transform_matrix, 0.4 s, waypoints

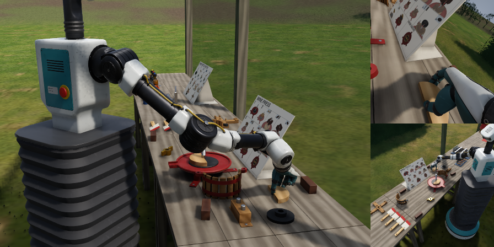R 414 -584 18, 1 21 -98, 100 -9 0, 44, tips 15 18 124, 24 77 125, 6 77 125, -10 40 62, -21 40 56. Base. Camera -939 -1078 684, 80 54 -28, 56 -83 -1
matrix: 0.087 0.996 0.014 0.414 0.975 -0.088 0.206 -0.584 0.206 -0.004 -0.979 0.018; gripper: 0.044; thumb: 0.015 0.018 0.124; index: 0.024 0.077 0.125; middle: 0.006 0.077 0.125; ring: -0.010 0.040 0.062; little: -0.021 0.040 0.056
base: 0.000 0.000 0.000

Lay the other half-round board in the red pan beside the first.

matrix: 0.087 0.996 0.015 0.417 0.975 -0.088 0.205 -0.574 0.206 -0.004 -0.979 0.062; gripper: 0.029; thumb: 0.016 0.039 0.120; index: 0.023 0.066 0.123; middle: 0.006 0.066 0.122; ring: -0.010 0.041 0.057; little: -0.021 0.041 0.052
